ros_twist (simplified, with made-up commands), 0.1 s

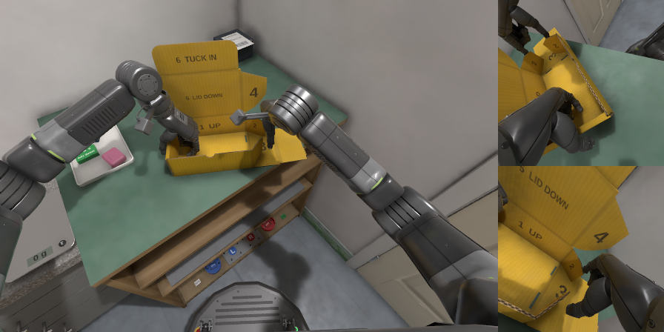R 536 -81 895, 10 1 -99, 99 10 11, 47, tips 15 4 125, 15 89 128, 6 44 73, -10 40 64, -21 39 59. L 494 166 866, -5 36 -93, -12 92 37, 37, tips 15 -7 124, 17 -74 124, 6 -44 73, -10 -40 65, -21 -40 58. Base. Head -2 52. Camera 88 -17 1365, 58 -1 -82, -4 -100 -1

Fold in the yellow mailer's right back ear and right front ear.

right_twist: {linear: {x: -0.031, y: 0.126, z: -0.004}, angular: {x: 0.00, y: 0.00, z: 0.00}}
right_gripper: {position: 0.049}
right_thumb: {thumb_x: 0.000, thumb_y: 0.079, thumb_z: 0.012}
right_index: {index_x: -0.001, index_y: -0.053, index_z: 0.014}
right_middle: {middle_x: 0.000, middle_y: 0.000, middle_z: 0.000}
right_ring: {ring_x: 0.000, ring_y: 0.000, ring_z: 0.000}
right_little: {little_x: 0.011, little_y: 0.000, little_z: -0.016}
left_twist: {linear: {x: 0.000, y: 0.000, z: 0.000}, angular: {x: 0.00, y: 0.00, z: 0.00}}
left_gripper: {position: 0.041}
left_thumb: {thumb_x: 0.000, thumb_y: 0.000, thumb_z: 0.000}
left_index: {index_x: 0.000, index_y: 0.000, index_z: 0.000}
left_middle: {middle_x: 0.000, middle_y: 0.000, middle_z: 0.000}
left_ring: {ring_x: 0.000, ring_y: 0.000, ring_z: 0.000}
left_little: {little_x: 0.000, little_y: 0.000, little_z: 0.000}
cmd_vel: {linear: {x: 0.000, y: 0.000}, angular: {z: 0.00}}
head: {pan: 0.00, tilt: 0.00}
